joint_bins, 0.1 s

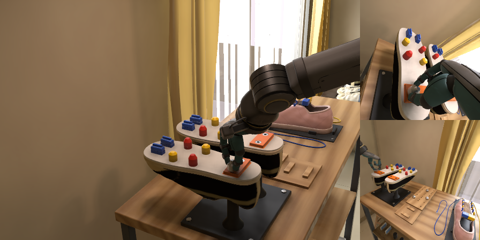R joints -82 34 -56 93 -8 52 76, 481 227 183, 1 1 -100, 81 -59 0, 7, tips 14 26 104, 16 54 106, 5 38 52. Torso joints 582. Base. Camera 169 876 612, 50 -76 -42, -85 -53 -6

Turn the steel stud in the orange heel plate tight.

141 145 129 101 141 162 154 0 128 128 128 128 128 128 128 128 128 128 128 128 128
